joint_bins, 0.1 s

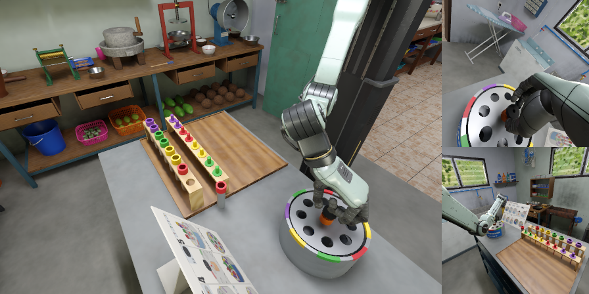R joints -36 29 86 39 -106 -70, 452 422 165, 0 0 -100, -50 86 0, 40, tips 19 26 148, 30 86 150, 8 86 150, -13 48 80. Torso joints 773. Camera 840 594 648, -32 -69 -65, -90 43 0

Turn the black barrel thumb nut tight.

128 129 127 129 126 124 90 128 128 128 128 128 128 128 128 128 128 128 128 128
